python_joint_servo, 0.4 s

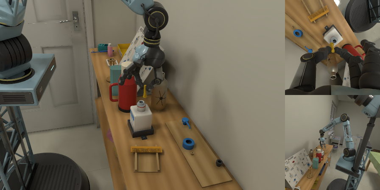R joints 37 22 31 113 -12 52 -148, 605 -108 235, -6 3 -100, -85 53 7, 5, tips 0 -15 176, 30 94 176, 0 14 178, -30 94 176. Torso joints 495. Base. Camera 499 -932 714, 10 84 -53, 100 -9 4
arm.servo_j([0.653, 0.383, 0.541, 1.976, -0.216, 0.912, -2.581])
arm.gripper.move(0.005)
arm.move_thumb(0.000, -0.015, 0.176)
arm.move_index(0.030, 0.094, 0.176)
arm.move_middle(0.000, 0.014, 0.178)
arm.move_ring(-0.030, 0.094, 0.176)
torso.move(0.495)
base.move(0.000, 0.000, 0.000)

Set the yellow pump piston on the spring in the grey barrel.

arm.servo_j([0.658, 0.388, 0.547, 2.016, -0.225, 0.883, -2.611])
arm.gripper.move(0.000)
arm.move_thumb(0.000, -0.003, 0.171)
arm.move_index(0.030, 0.095, 0.176)
arm.move_middle(0.000, -0.004, 0.171)
